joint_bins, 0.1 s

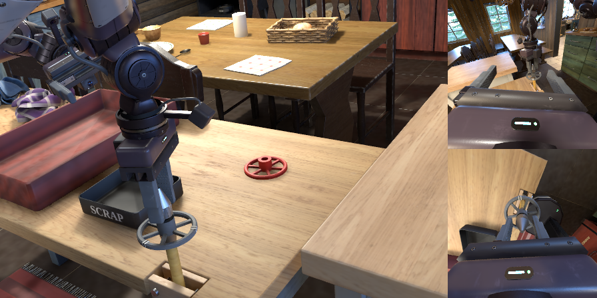R joints -42 140 42 128 -59 20 -136, 385 -187 938, 0 0 -100, -82 -57 0, 42. L joints 42 56 -40 108 -45 45 -140, 452 48 1073, -10 -99 -7, -96 12 -25, 110. Torso joints 683. Base. Camera 61 -752 1332, 56 70 -44, 73 -67 -13

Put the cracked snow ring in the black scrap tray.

128 128 128 128 128 128 129 4 128 128 128 128 128 128 128 255 128 128 128 128
